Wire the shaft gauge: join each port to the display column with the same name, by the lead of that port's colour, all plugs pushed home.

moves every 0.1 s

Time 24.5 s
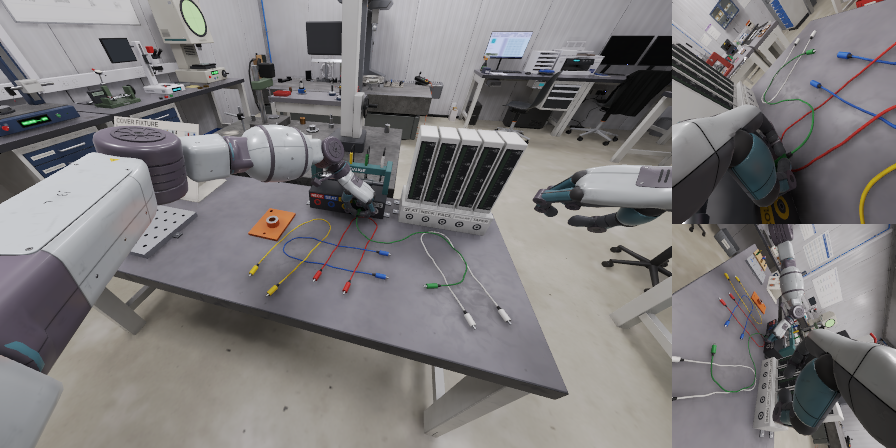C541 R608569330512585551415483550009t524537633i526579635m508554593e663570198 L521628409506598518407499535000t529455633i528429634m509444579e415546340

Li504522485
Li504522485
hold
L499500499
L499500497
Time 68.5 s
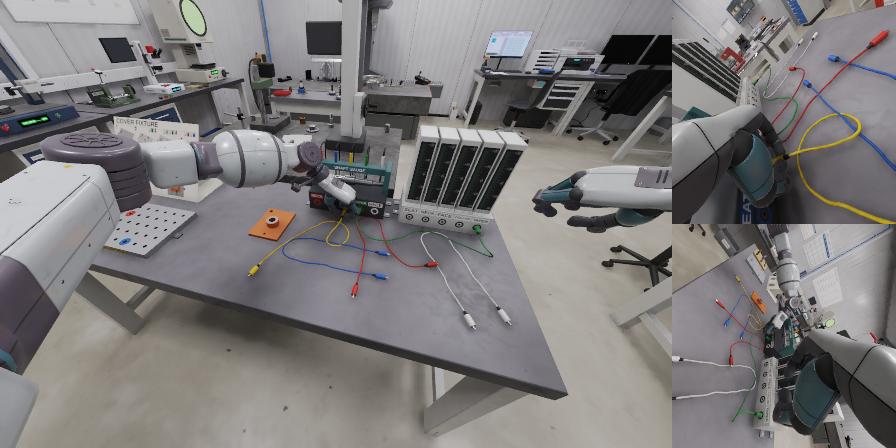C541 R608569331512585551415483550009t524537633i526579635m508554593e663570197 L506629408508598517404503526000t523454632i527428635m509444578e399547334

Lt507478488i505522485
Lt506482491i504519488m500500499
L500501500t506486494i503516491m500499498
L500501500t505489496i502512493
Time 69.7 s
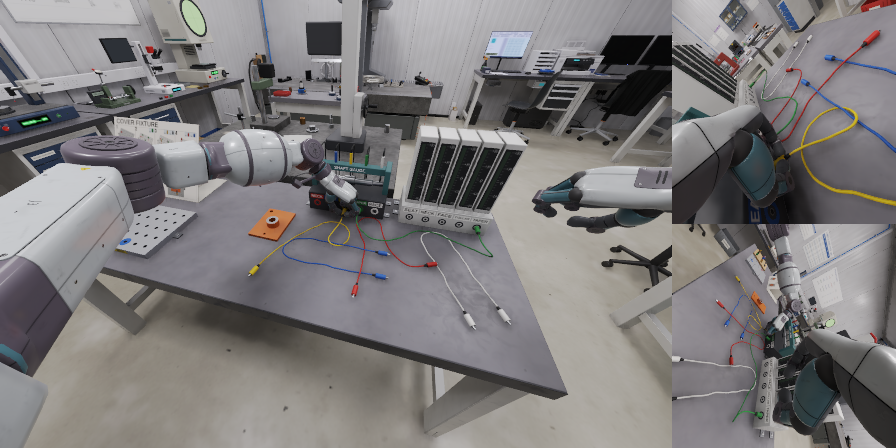C541 R608569331512585551415483550009t524537633i526579635m508554593e663570197 L507629410508598516406503533000t526455633i527428635m509444578e404549336

hold
L500499500500500500500t502489495i502510494
hold
hold
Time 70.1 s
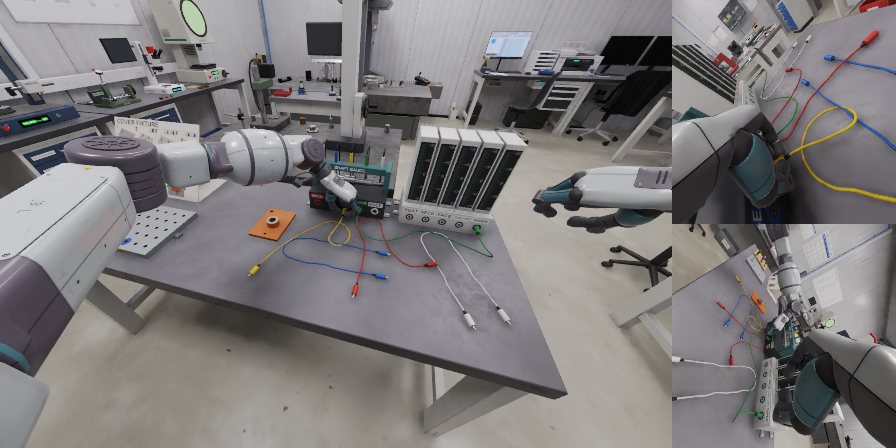C541 R608569331512585551415483550009t524537633i526579635m508554593e663570198 L507629410508598516406502533000t525455633i527428635m509444578e405549337

L499501501i502511494
L499501502501500500500
L499500502
L500500502
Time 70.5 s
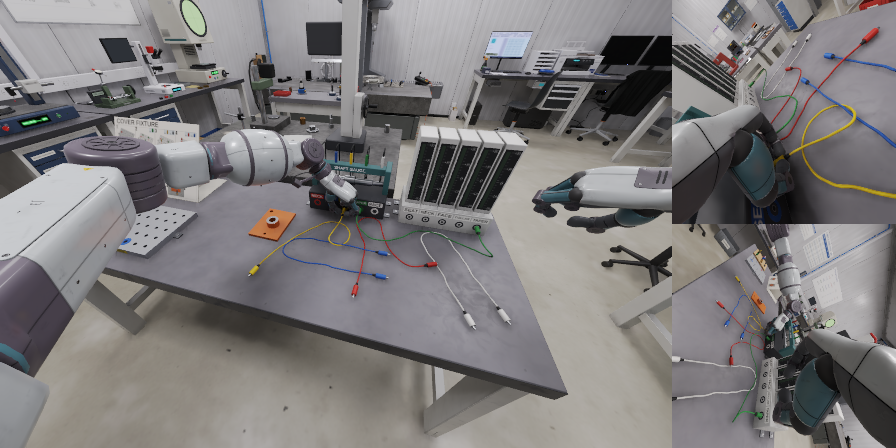C541 R608569331512585551415483550009t524537633i526579635m508554593e663570197 L507629411508598517406502533000t525455633i527428635m509444578e405549336

L501500503
L501500504
L501499505t503487494i503513492
L501498506t502484492i503515490
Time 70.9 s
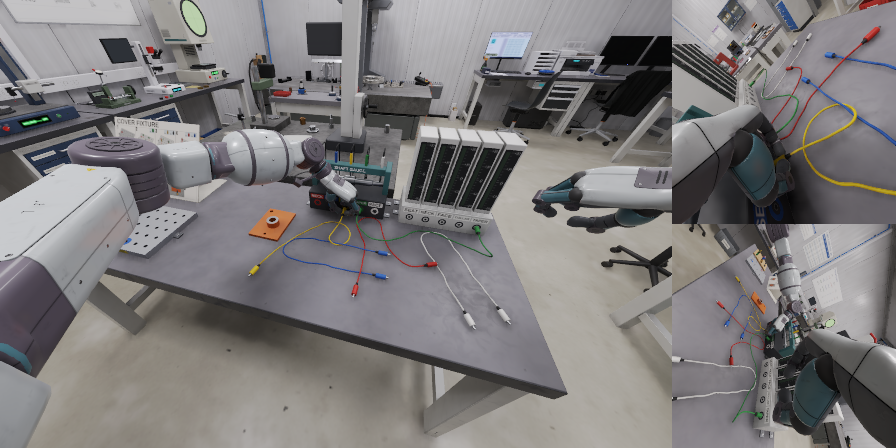C541 R608569331512585551415483550009t524537633i526579635m508554593e663570198 L507629412508598517406502533000t527455633i528428635m509444578e406550337

L501498506t503482491i504518489
L501498506t502480489i504520487
Lt503478487i505522485
Lt502477486i505523484
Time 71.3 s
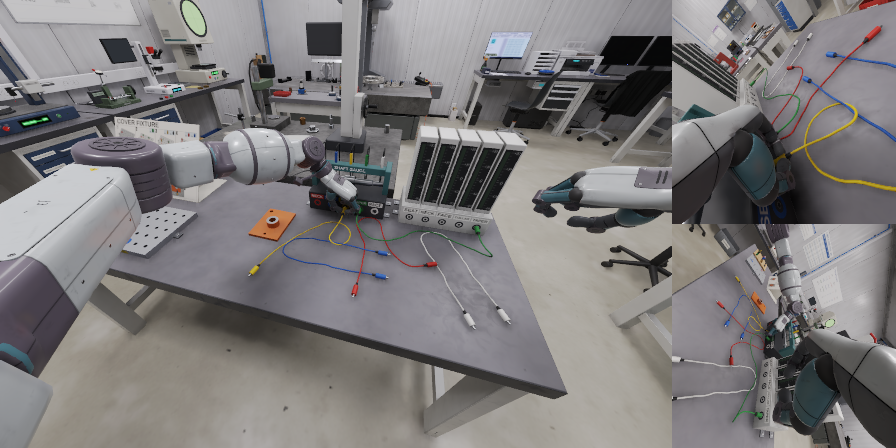C541 R608569331512585551415483550009t524537633i526579635m508554593e663570198 L507628413508598517406502533000t528454633i527428635m509444578e407550337

hold
Lt502477487
L500498503501500499500
L500497503503502499500
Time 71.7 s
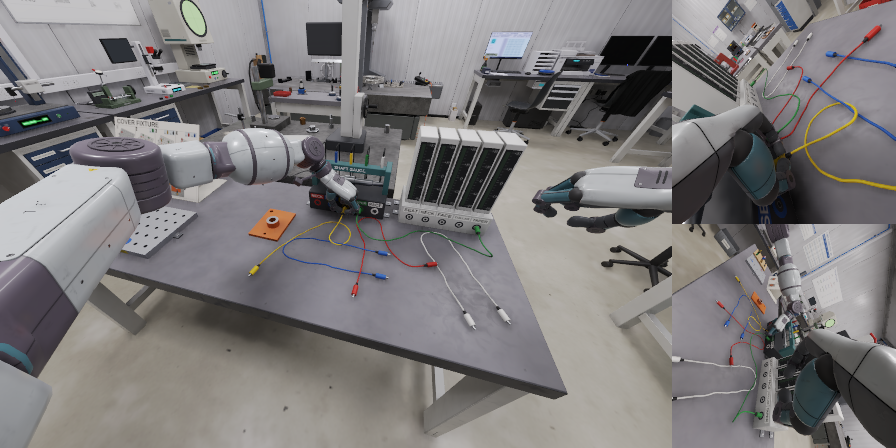C541 R608569331512585551415483550009t524537633i526579635m508554593e663570198 L507628413509598518406502534000t528454633i528428635m509444578e406550337

L501496503505504498500e496496499
L501495504506504498500
L500494504506504498500
L501494506506504498500
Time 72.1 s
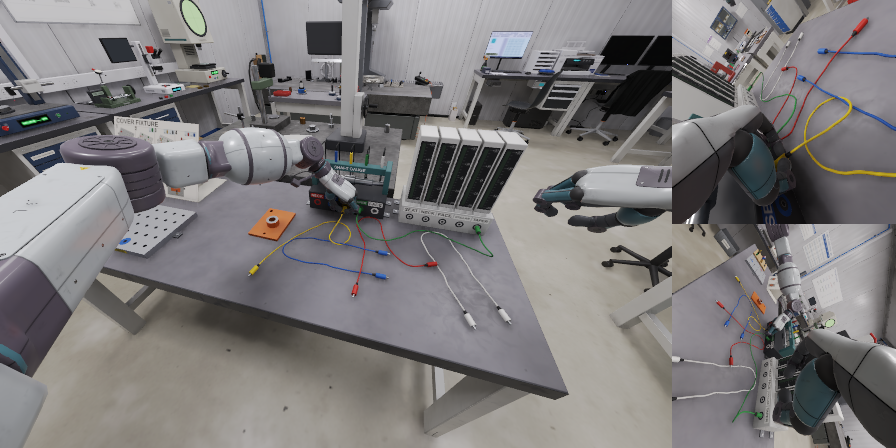C541 R608569330512585551415483550009t524537633i526579635m508554593e663570198 L507627413512596525408501540000t529454633i528428635m509444578e404549336

L501494507504503499500
L501494509502501499500
L501496510
L501497510
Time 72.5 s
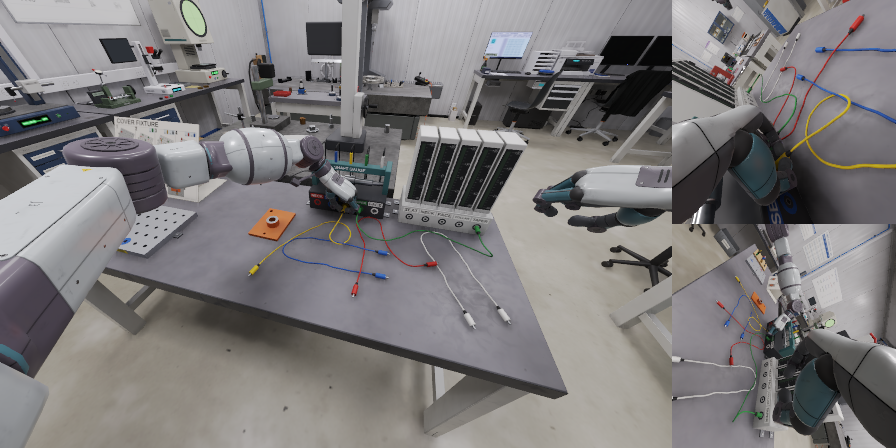C541 R608569330512585551415483550009t524537633i526579635m508554593e663570198 L508627415513596526409501542000t530454633i528428635m509444578e404549337

L501497511t498476484i504523485
hold
hold
hold
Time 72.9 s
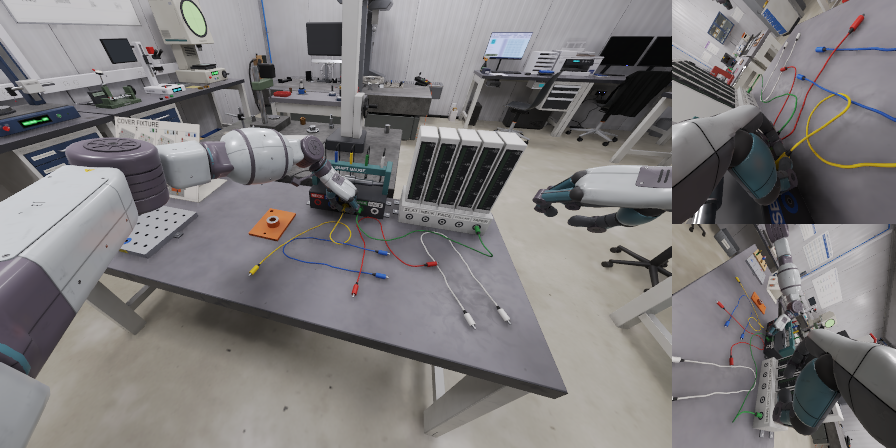C541 R608568331512585551415483550009t524537633i526579635m508554593e663570198 L508626415513595527409501542000t531454633i528428635m509444578e405550337

L499499505t498487493i502513493
L499500501t499500500i500501500
L499500500t500501500i500499500
hold
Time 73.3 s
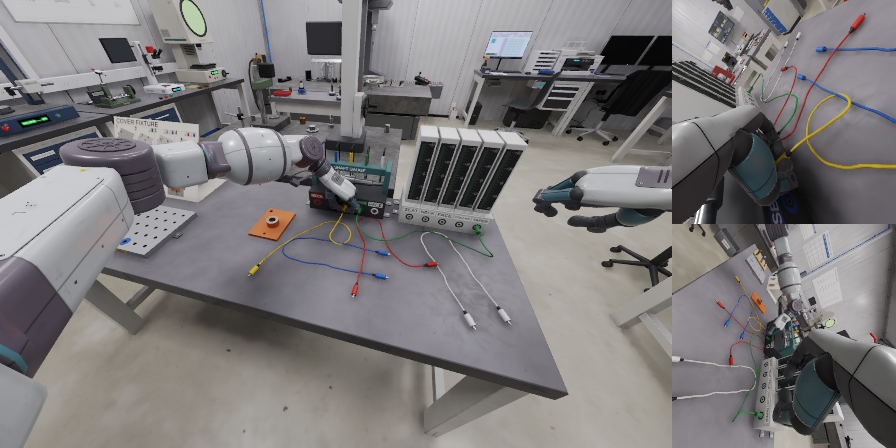C541 R608569330512585551415483550009t524537633i526579635m508554593e663570198 L508626415514595527409501542000t531455633i528426635m509444578e403549336

L499500501t501501500
L499499501t500501500i500499500
L499493503t500506500i500496500m500500501
L500485502501501500500t497507500i499494500m500501506
L499472489501505501500t495506500i498494500m500504509e493481498
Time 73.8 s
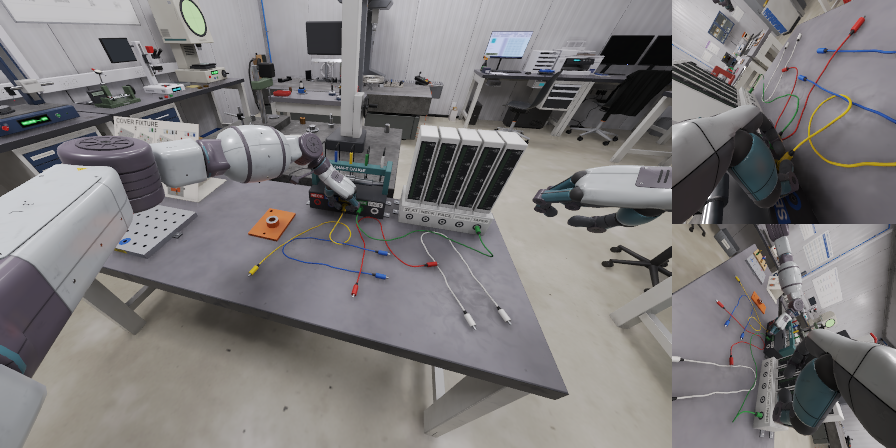C541 R608569330512585551415483550009t524537633i526579635m508554593e663570197 L507623415514595528409501542006t530460634i528422635m509444580e403548336

L499463472502510504500t495503500i499498500m500501509e486473495
L503464457506517507500t496501500m500500509e486471495
L509473448509523510500e493473497
L514481447511527511500i500501500e500475499
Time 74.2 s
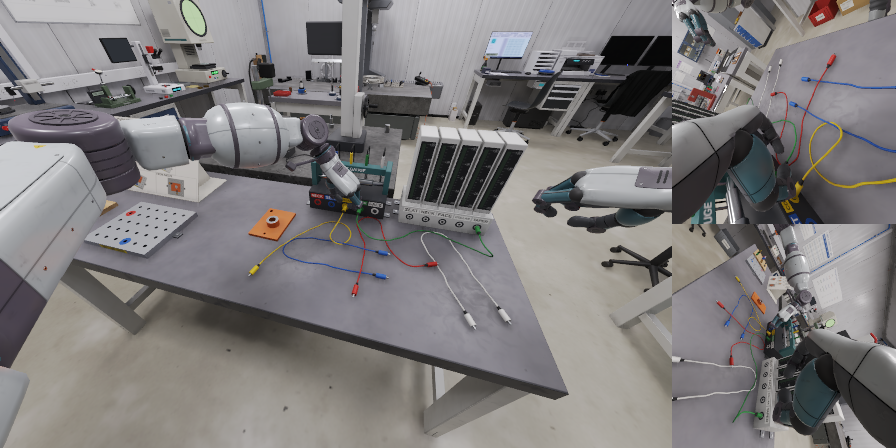C541 R608569330512585551415483550009t524537633i526579635m508554593e663570198 L509609399512593534422488562010t525463633i526420635m509446591e398537334

L516490449512529510500e503481500
L518496450510531507500e507488502
L518497450506532504500e509493503
L518499452500533502500e515500506
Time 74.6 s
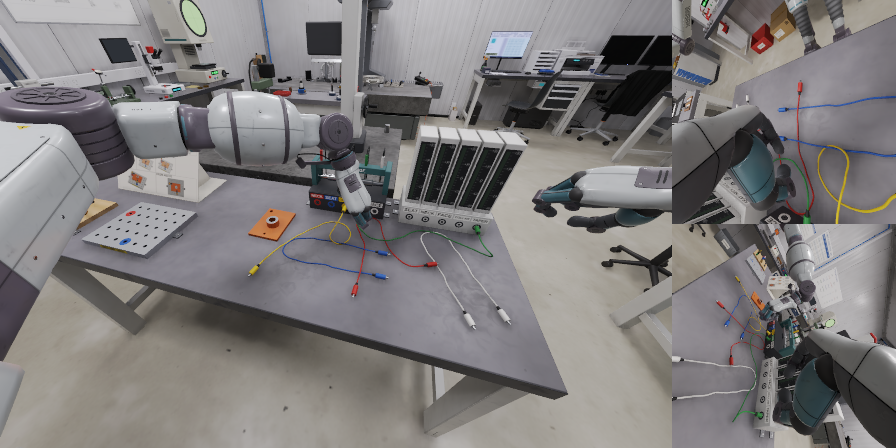C541 R608569331512585551415483550009t524537633i526579635m508554593e663570197 L517606378520589542458469586009t525463634i526421635m509446592e399531334

L518501455495533502500e522506509
L518504460489532503500e531511512
L519506464485530504500e538512513
L519513465483529506500e547515514
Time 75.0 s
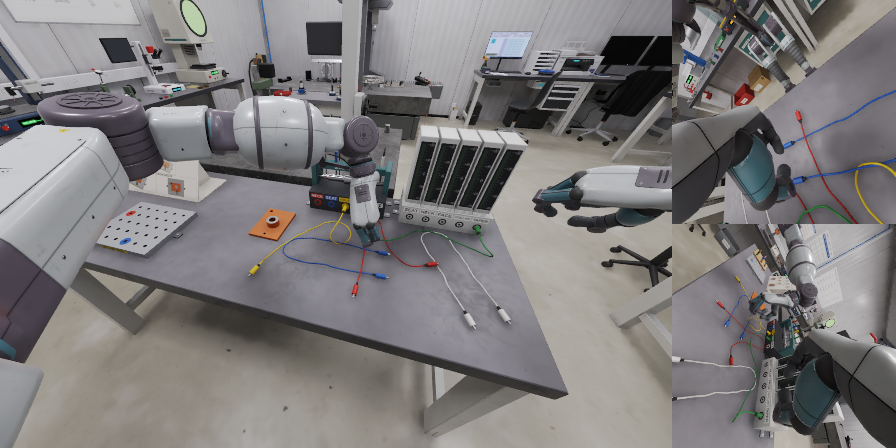C541 R608569330512585551415483550009t524537633i526579635m508554593e663570198 L525607359531593518504480598009t525463634i526421635m509446592e411534339

L518519467484529508500e554516513
L517532469487527508500e555521511
L515540473491522507500e548524507
L509537482495514505500e534521504
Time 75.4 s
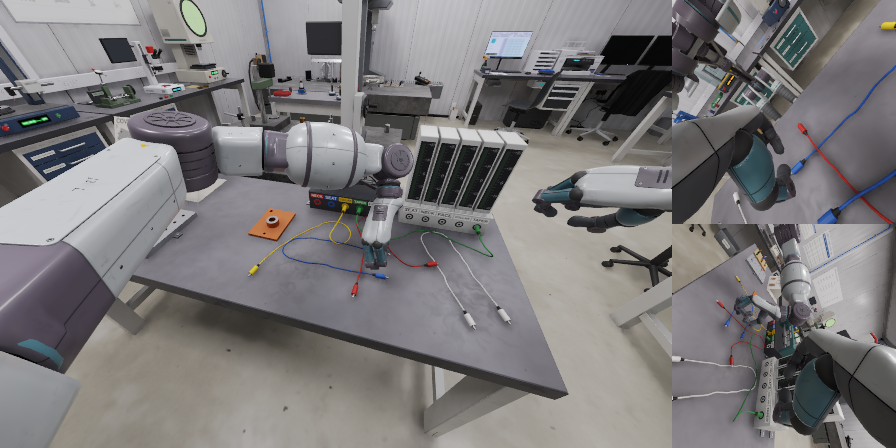C541 R608569330512585551415483550009t524537633i526579635m508554593e663570198 L531620344522597489542501591009t525463634i526421635m509446592e432543343

L505521493498507502500
L500511497
hold
hold
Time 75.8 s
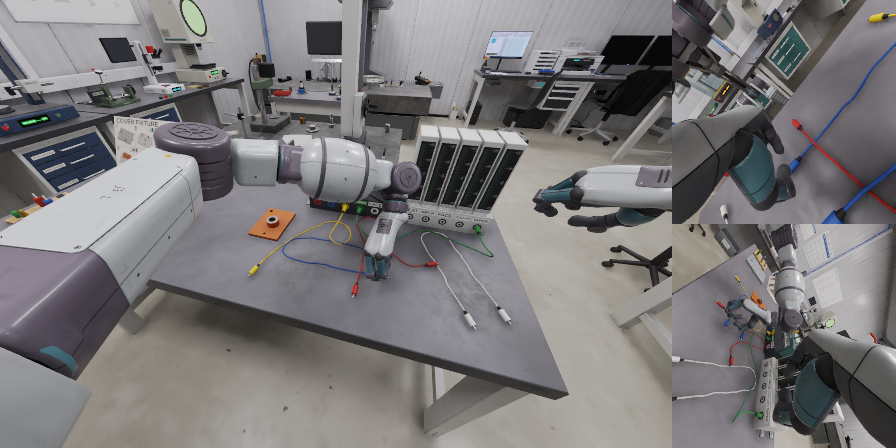C541 R608569330512585551415483550009t524537633i526579635m508554593e663570198 L532626342520597485547504588009t525463634i526421635m509446592e437546343

hold
hold
hold
L497506501500498500500
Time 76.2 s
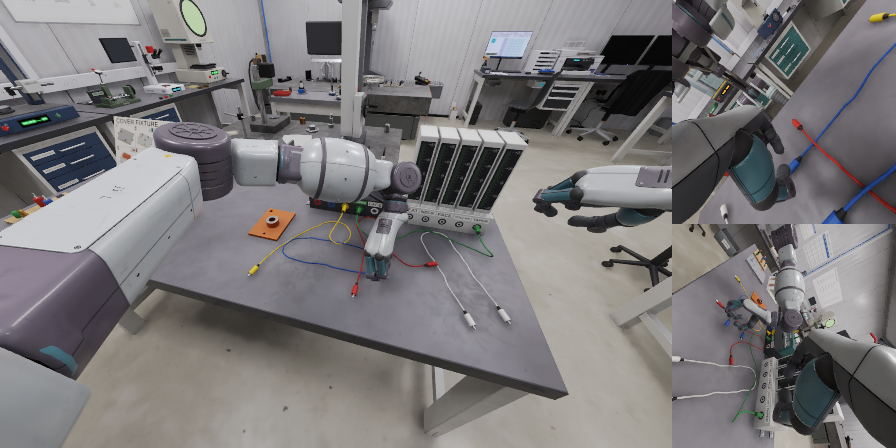C541 R608569330512585551415483550009t524537633i526579635m508554593e663570197 L532626342520597486547503588009t525463634i526421635m509446592e436546343

L494512502500497500500
L495515502
L498514501500499500500e499505499
L500513500e500504499
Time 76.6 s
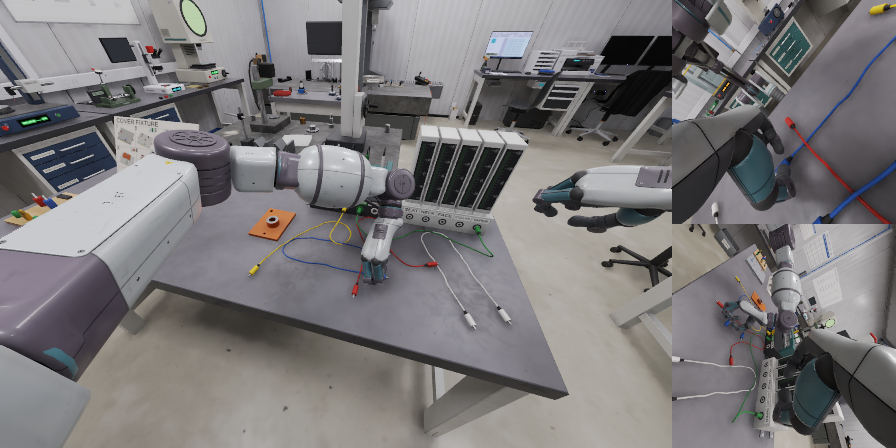C541 R608569330512585551415483550009t524537633i526579635m508554593e663570197 L531631343520597486545504589009t525463634i526421635m509446592e435549343

L500510500e501504500
L500506500
hold
hold
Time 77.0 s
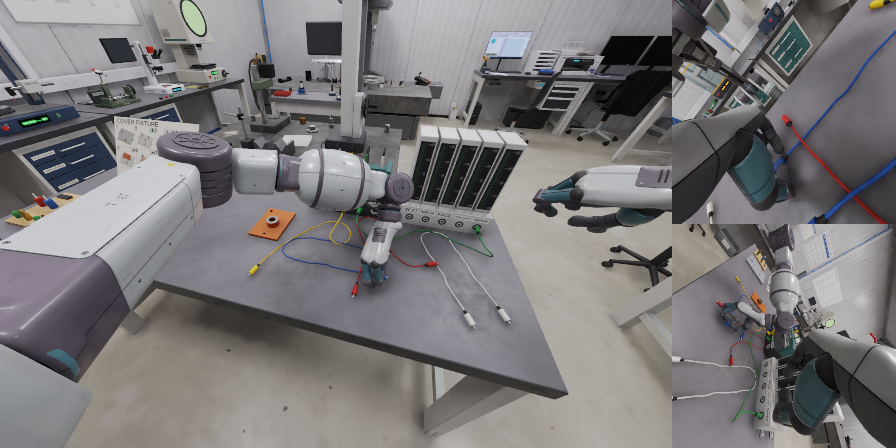C541 R608569330512585551415483550009t524537633i526579635m508554593e663570198 L530634343520597486545504589009t524463633i526421635m509446592e435550343

hold
Lt500498500i500503500
Lt500496500i500504500
hold
Li500504501
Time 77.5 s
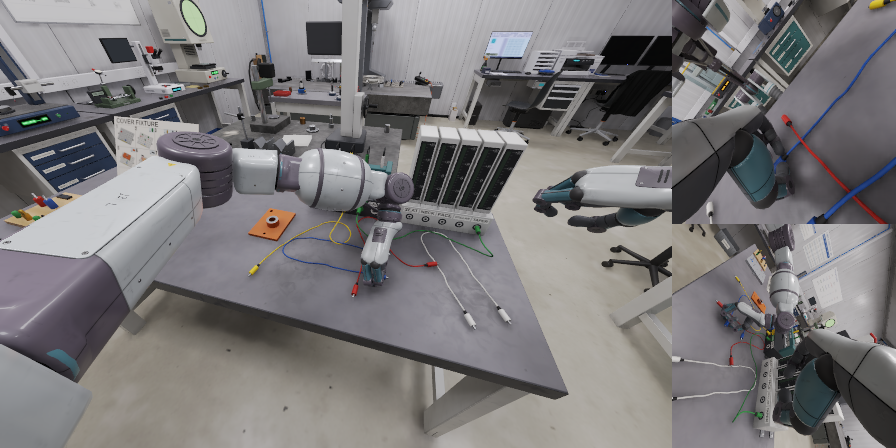C541 R608569330512585551415483550009t524537633i526579635m508554593e663570198 L530634343520597486545504589004t524459633i527424634m509446592e435550343

Lt500498500i500504501
Lt500498500
Lt500501500i501504501
Lt501493497i501507497m500500499
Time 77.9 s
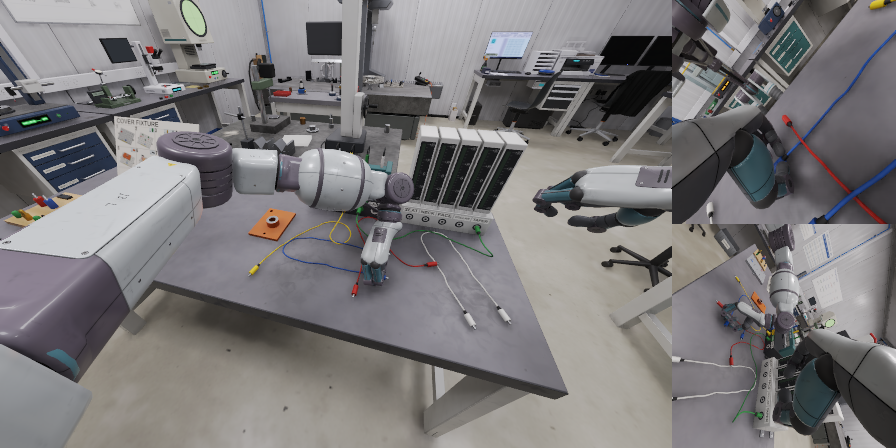C541 R608569330512585551415483550009t524537633i526579635m508554593e663570198 L530634343520597486545504589002t524458633i527427635m509446592e435550343

L500503501t502483491i503516491m500500496
Lt504475485i505521486
L500498501t504476486m500500496
L500491501500499499500t504475487i505522487m500500496
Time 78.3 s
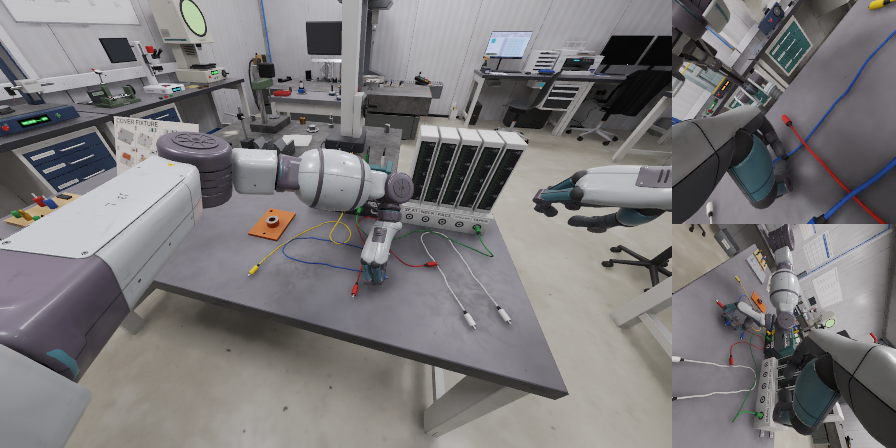C541 R608569330512585551415483550009t524537633i526579635m508554593e663570198 L530634343520597486545504589000t524456631i527429634m509446588e435550343

L498480502500497499500t504478489i504521488m500500496
L495468505501492499500t504481491i504518490m500500496e484482499
L490462511503485498500t504486493i503515492m500500496e471477497
L484462519505477496500t503489495i502511494m500500496e454478493
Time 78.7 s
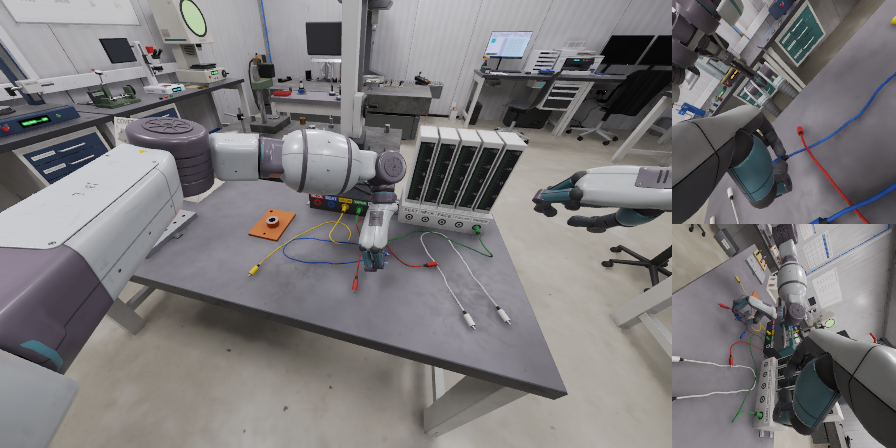C541 R608569331512585551415482550009t524537633i526579635m508554593e663570198 L528620347524597494529499596000t523455632i528429635m509445583e427544342

L479471523507471494500m500500496e444484489
L478480526510470493500m500500497e442486485
L478488527511470494500t504486493i503514492m500499498e447489483
L478494529511470495500t504483491i503516490e452491482
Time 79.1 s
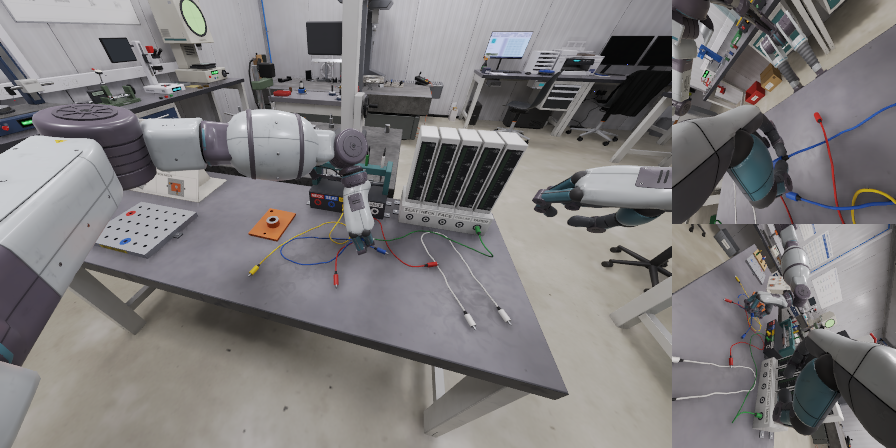C541 R608569331512585551415483550009t524537633i526579635m508554593e664570197 L519612360529594520483484597000t523455632i531429635m509445579e405537337

L477497532510469497500t504481490i502518488e459493483
L476500535507468499500t505479488i501520486e467493485
L475501538501468499500t506477487i503523484e476494488
L473502542495468498500
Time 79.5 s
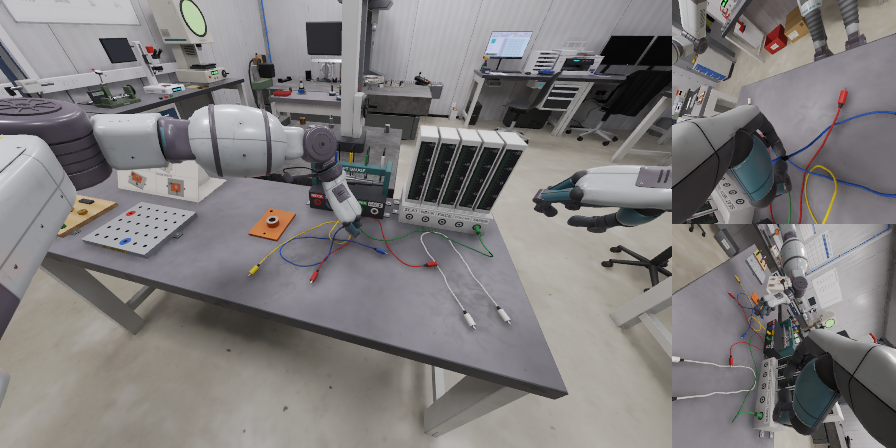C541 R608569330512585551415483550009t524537633i526579635m508554593e663570198 L509611374518591536445479581000t522455632i527429635m509445579e390534330

L473505543490470497500
L473509543486472494500
L475512545485473491500e493518497
L477518547485474489500e496522498
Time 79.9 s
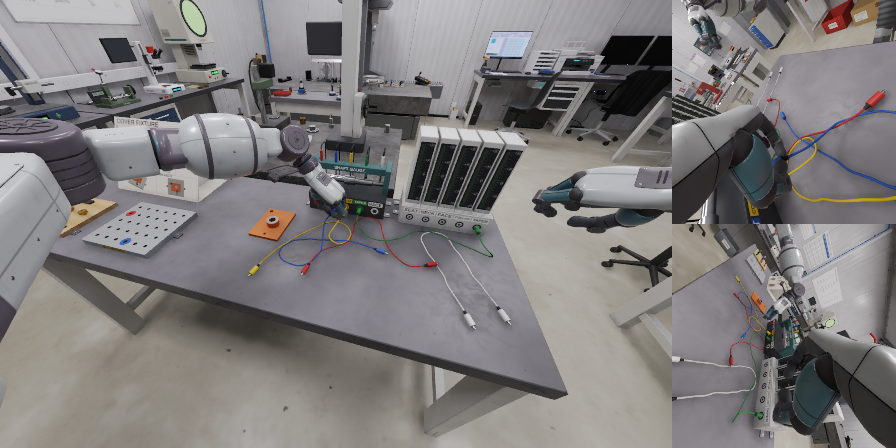C541 R608569331512585551415483550009t524537633i526579635m508554593e663570197 L496615395513597521412501548000t523455632i528429635m509445579e386540328

L483524544488478489500e501526500
L491531539492483492500e508527503
L499527530497489495500e512521505
L504519519500495498500e511513505
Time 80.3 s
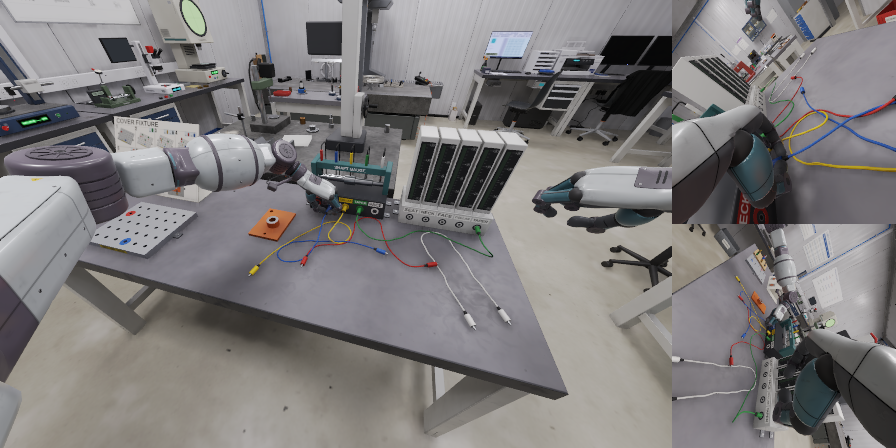C541 R608569330512585551415483550009t524537633i526579635m508554593e663570197 L492627410520597514405516526000t523455632i528429635m509445579e389550329

L504508510501498499500
hold
Lt507480490i504520487m500499499
Lt506484492i502517489m500499497
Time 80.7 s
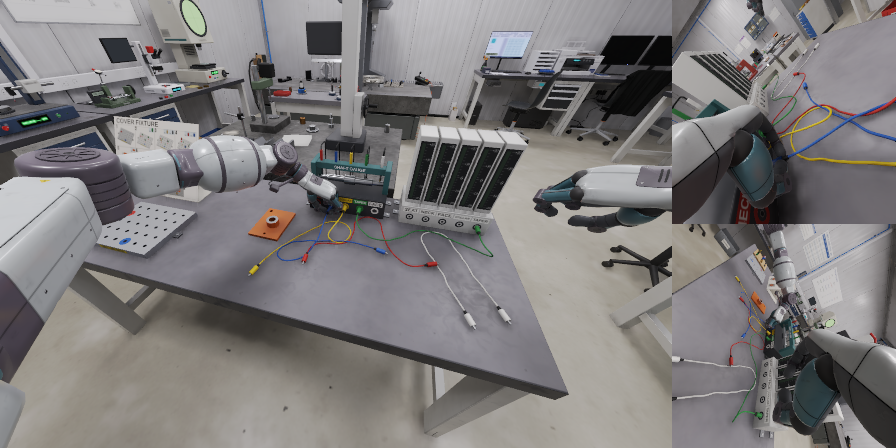C541 R608569330512585551415483550009t524537633i526579635m508554593e663570198 L493627411520597514405516525000t523455632i527429635m509444578e391551330

L500501500t506488495i502513492
Lt505491496i502510494m500500499
Lm500500501
L501500501
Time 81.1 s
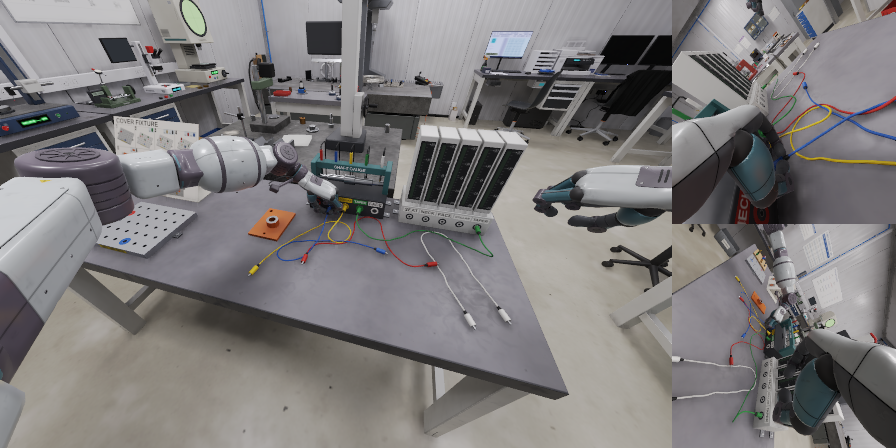C541 R608569330512585551415483550009t524537633i526579635m508554593e663570197 L493628411520597515405516525000t525456633i528429635m509444577e390551330

hold
hold
hold
L501500502501502500500
L502500505501504500500
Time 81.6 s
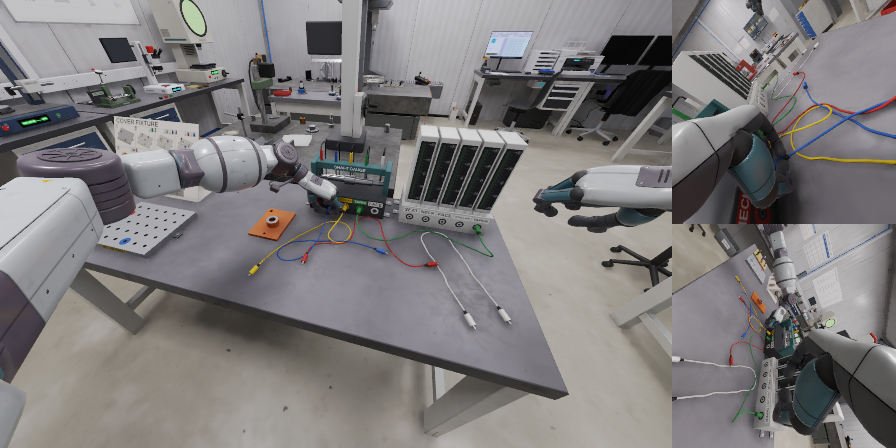C541 R608569330512585551415483550009t524537633i526579635m508554593e663570198 L493628411520597515405516526000t526456633i528429635m509444577e391552331

L502500506
L502500506500501501500
L501500505
L501500504
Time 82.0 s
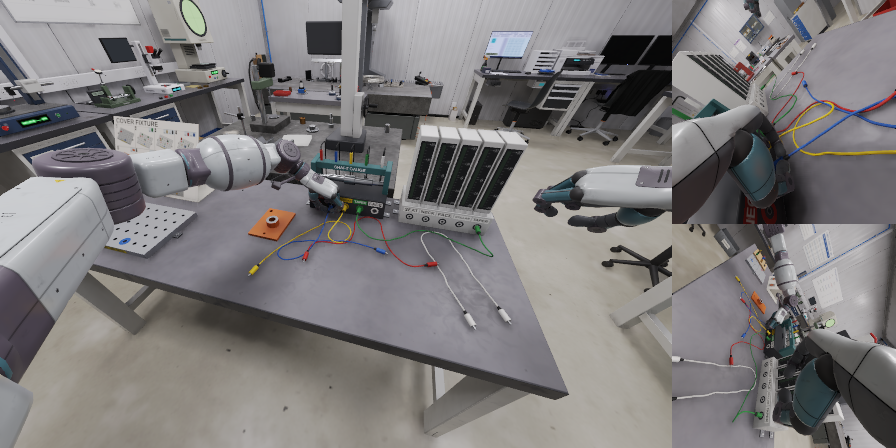C541 R608569330512585551415483550009t524537633i526579635m508554593e663570197 L494628414520597514406515529000t526456633i528429635m509444577e395552332

L500499504t502488495i501511493m500501501
L500499505t502485493i502514491
L500499506t502483491i503516490
L500499506t502480490i504518488
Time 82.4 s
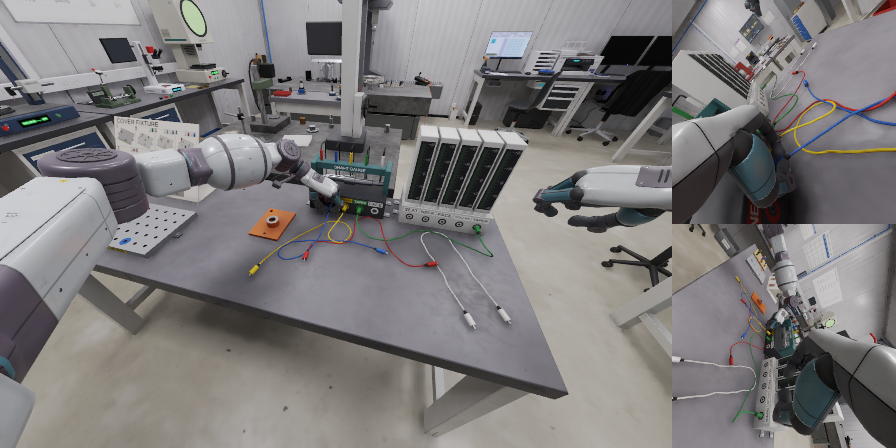C541 R608569330512585551415483550009t524537633i526579635m508554593e663570198 L494627415520597515406515529000t527456633i527429635m509444578e396553333

Lt502478488i504520486
Lt502476486i504523484
hold
Li504523484
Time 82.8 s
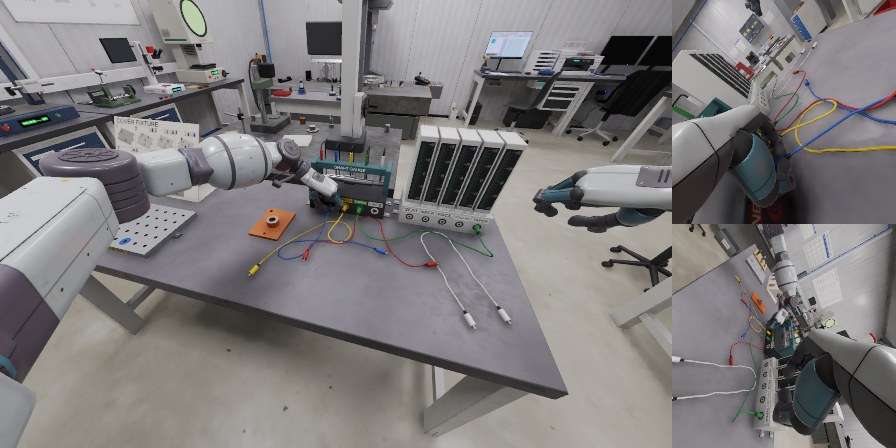C541 R608569330512585551415483550009t524537633i526579635m508554593e663570198 L494627416520597515406515529000t528455633i528429635m509444578e396553333

L499499503501500500500
L499498503504502499500
L499496504507504498500
L499496506507504497500
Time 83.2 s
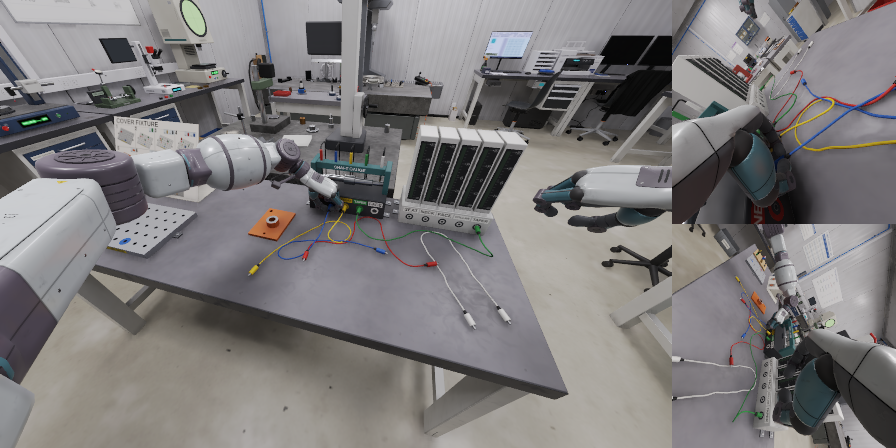C541 R608569330512585551415483550009t524537633i526579635m508554593e663570198 L494627416521596519407514533000t528455633i528429635m509444578e394553332

L499496508505503498500e500499500
L500496509503501499500e503497501
L501496509e505498503
L500497510t498477485
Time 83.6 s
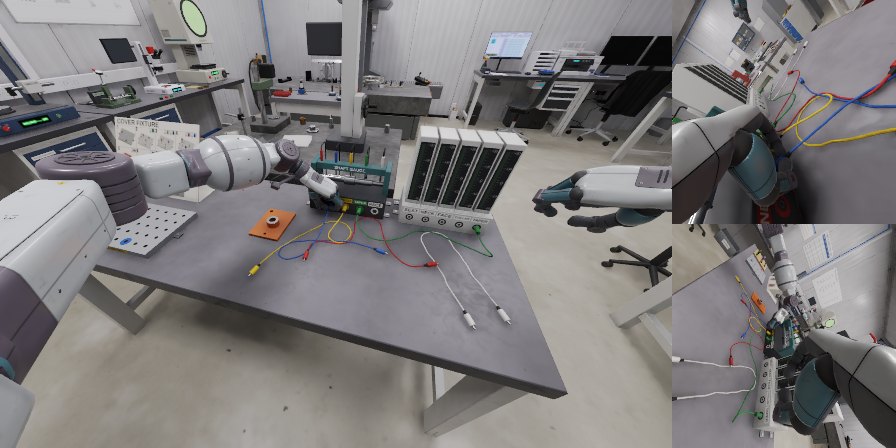C541 R608569331512585551415483550009t524537633i526579635m508554593e663570198 L495626418524594523408514537000t530455633i528429635m509444578e395554332

L500499509
L500498509
hold
hold
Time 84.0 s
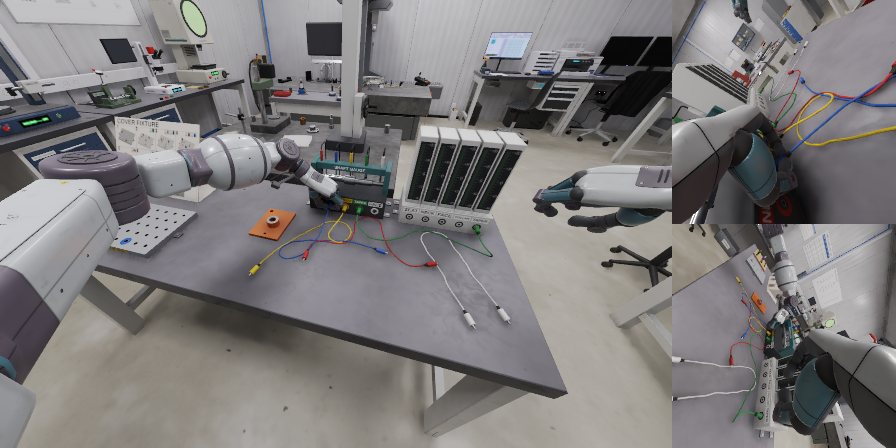C541 R608568331512585551415483550009t524537633i526579635m508554593e663570198 L495626418524594523408514537000t530455633i528429635m509444578e396554333

L499498506503501499500
L499497504506503498500
L500496505506503498500
L500496507505502498500
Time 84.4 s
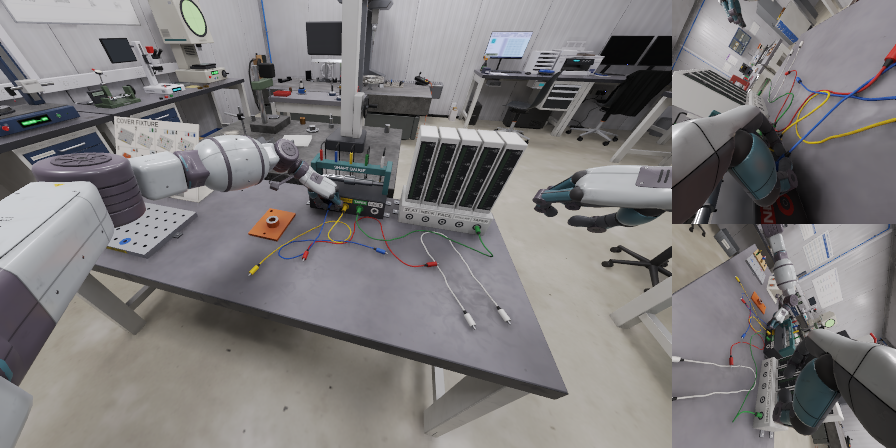C541 R608569330512585551415483550009t524537633i526579635m508554593e663570198 L495626418526593527410513541000t531455633i527429635m509444578e394554332

L500496509
L500496511
L500497511
hold
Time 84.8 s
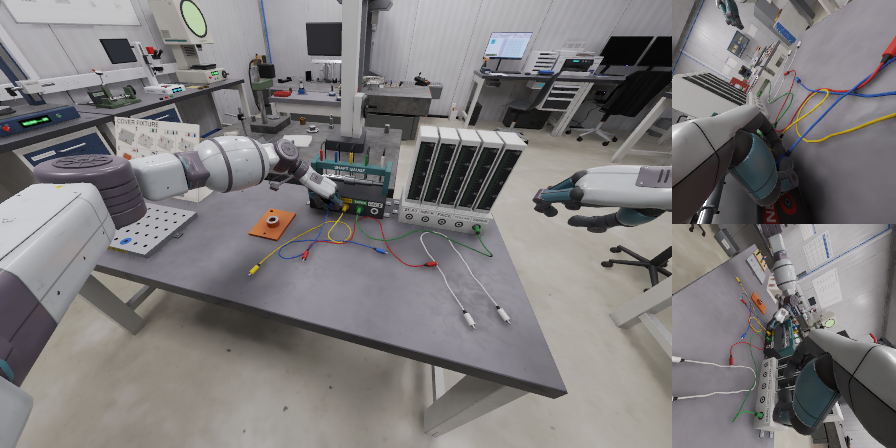C541 R608568331512585551415483550009t524537633i526579635m508554593e663570198 L495626419527592529410513543000t532455633i527429635m509444578e394555332

hold
L499499505t497488493i502513493
L499500500t500501500i500501500
L499500500i500499500
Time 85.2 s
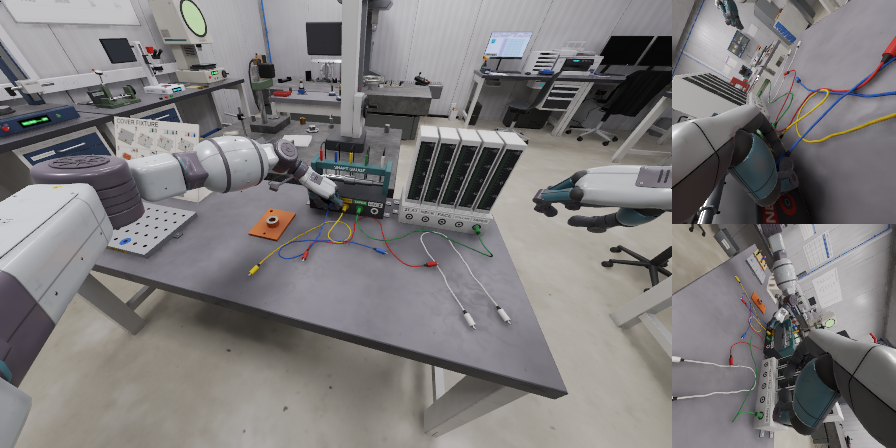C541 R608569330512585551415483550009t524537633i526579635m508554593e663570198 L495626418527592530410513542000t532456633i527429635m509444578e392555331

L499500500
L499500500t500501500i500499500
L499499501
L499494503t500505500i500496500m500500501e501494501
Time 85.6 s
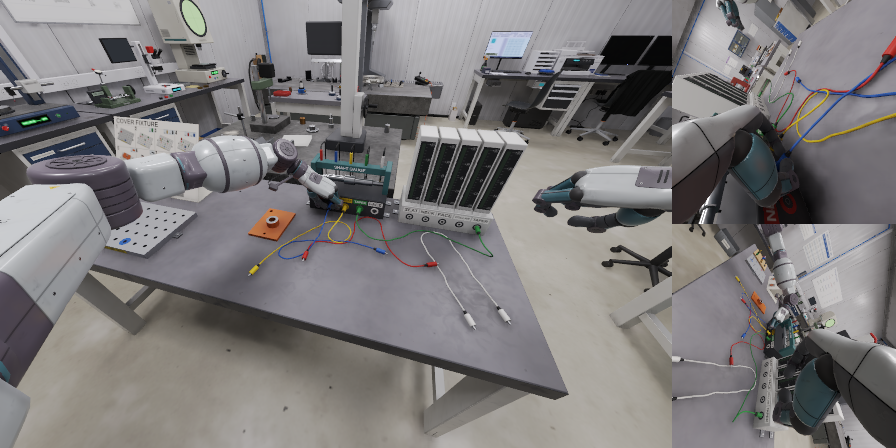C541 R608569330512585551415483550009t524537633i526579635m508554593e663570198 L494625418527592530410513542001t532457633i527426636m509444578e392555331

L499486503500501500500t496506500i499493499m500501507e501490501
L501471491502503501500t494505500m500502509e491482497
L504462475504506504500t494503500i499497500m500502509e483475493
L515462462509509507500t496501500m500500507e484470493
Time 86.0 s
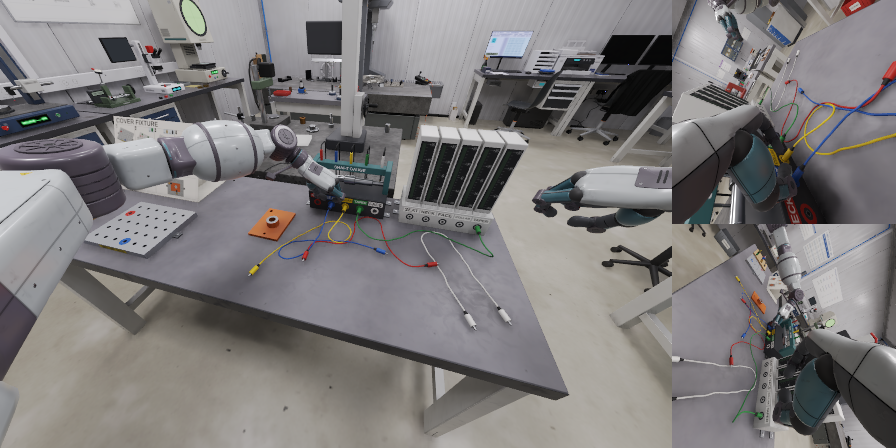C541 R608569330512585551415483550009t524537633i526579635m508554593e663570197 L495615414526591531412509547009t527462633i526420635m509447587e389547329

L528469456514512509500i500501500m500499506e493468497
L538480456518514510500i500501500e502470501
L544488459520516510500t499500500e509475504
L547493461518517508500e517480508
